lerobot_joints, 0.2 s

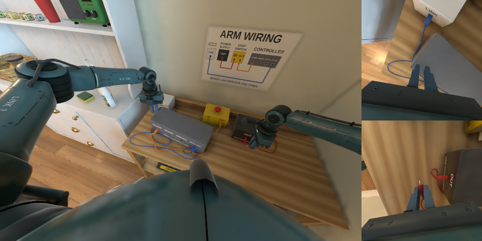R joints 70 56 -93 96 77 -72 -42, 451 -293 92, -1 1 -100, 99 -11 -1, 11. L joints 89 30 -111 67 -82 71 39, 567 218 145, -1 0 -100, 5 -100 0, 13. Torso joints 485. Base. Camera 107 10 611, 66 9 -75, 13 -99 0
{"right_j1.pos": 70.2, "right_j2.pos": 55.7, "right_j3.pos": -92.5, "right_j4.pos": 95.8, "right_j5.pos": 77.4, "right_j6.pos": -72.5, "right_j7.pos": -41.5, "right_grip.pos": 10, "left_j1.pos": 89.4, "left_j2.pos": 30.1, "left_j3.pos": -110.7, "left_j4.pos": 67.5, "left_j5.pos": -82.0, "left_j6.pos": 70.8, "left_j7.pos": 39.0, "left_grip.pos": 12, "t1.pos": 485.4, "forward.pos": 0.0, "left.pos": 0.0, "turn_left.pos": 0.0}

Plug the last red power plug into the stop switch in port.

{"right_j1.pos": 70.3, "right_j2.pos": 51.9, "right_j3.pos": -91.3, "right_j4.pos": 94.2, "right_j5.pos": 76.3, "right_j6.pos": -73.5, "right_j7.pos": -29.7, "right_grip.pos": 0, "left_j1.pos": 89.4, "left_j2.pos": 30.2, "left_j3.pos": -110.7, "left_j4.pos": 67.5, "left_j5.pos": -82.0, "left_j6.pos": 70.8, "left_j7.pos": 39.0, "left_grip.pos": 12, "t1.pos": 485.4, "forward.pos": 0.0, "left.pos": -0.1, "turn_left.pos": 0.0}
